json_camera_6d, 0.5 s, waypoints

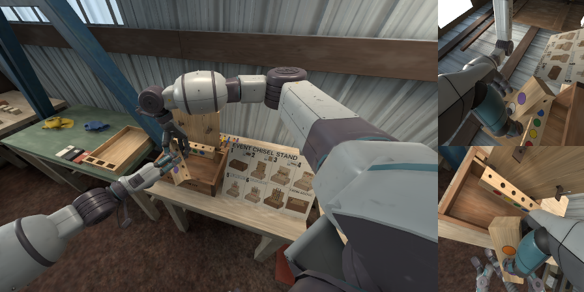R -191 51 636, -4 100 7, 55 -3 83, 35, tips 22 32 152, 30 86 154, 5 87 154. L -201 78 593, 31 -24 92, -72 57 39, 74, tips 21 -11 153, 30 -105 155, 6 -106 154. Base. Head -32 44. Camera 735, 0 -72 -69
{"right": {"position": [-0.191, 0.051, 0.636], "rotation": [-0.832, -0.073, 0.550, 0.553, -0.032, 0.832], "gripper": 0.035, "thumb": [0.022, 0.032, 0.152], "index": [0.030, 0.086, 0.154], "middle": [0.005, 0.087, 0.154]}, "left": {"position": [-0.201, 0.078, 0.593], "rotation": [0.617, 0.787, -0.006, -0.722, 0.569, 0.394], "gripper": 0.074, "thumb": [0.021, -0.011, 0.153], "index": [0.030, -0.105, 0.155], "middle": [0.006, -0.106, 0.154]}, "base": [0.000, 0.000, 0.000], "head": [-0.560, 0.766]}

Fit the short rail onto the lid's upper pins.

{"right": {"position": [-0.191, 0.050, 0.635], "rotation": [-0.832, -0.073, 0.550, 0.553, -0.032, 0.832], "gripper": 0.020, "thumb": [0.023, 0.054, 0.146], "index": [0.029, 0.071, 0.150], "middle": [0.006, 0.079, 0.151]}, "left": {"position": [-0.189, 0.077, 0.618], "rotation": [0.612, 0.791, 0.003, -0.727, 0.562, 0.395], "gripper": 0.074, "thumb": [0.022, -0.010, 0.153], "index": [0.030, -0.106, 0.155], "middle": [0.006, -0.105, 0.154]}, "base": [0.000, 0.000, 0.000], "head": [-0.560, 0.766]}
